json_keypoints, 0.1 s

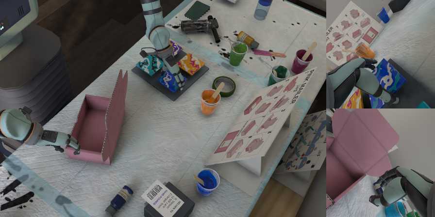R 483 -234 162, 19 9 -98, 89 41 21, 34, tips 13 16 105, 18 62 105, 3 62 105. L 581 269 37, 0 0 -100, -96 27 0, 81, tips 19 5 104, 20 -107 94, 4 -91 106. Base. Camera 928 -532 1089, -24 52 -82, 88 48 5
{"right": {"points": [460.3, -244.1, 279.7, 458.8, -244.8, 156.7, 506.8, -222.6, 167.9], "thumb": [12.9, 15.7, 104.7], "index": [17.9, 62.5, 105.2], "middle": [3.4, 62.3, 105.2]}, "left": {"points": [581.4, 268.5, 156.7, 532.9, 282.1, 36.7, 629.8, 255.0, 36.6], "thumb": [18.9, 5.1, 104.2], "index": [20.4, -107.5, 94.3], "middle": [3.7, -91.1, 105.7]}, "base": [0.0, 0.0, 0.000]}

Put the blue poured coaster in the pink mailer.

{"right": {"points": [460.3, -244.0, 279.8, 459.0, -244.5, 156.9, 506.6, -222.5, 168.0], "thumb": [12.9, 16.0, 104.6], "index": [17.8, 62.3, 105.2], "middle": [4.1, 62.2, 104.6]}, "left": {"points": [579.1, 267.3, 185.0, 532.6, 280.3, 65.0, 625.8, 254.2, 65.0], "thumb": [17.6, -1.7, 105.5], "index": [20.5, -107.7, 94.4], "middle": [4.2, -82.8, 107.1]}, "base": [0.0, 0.1, 0.000]}
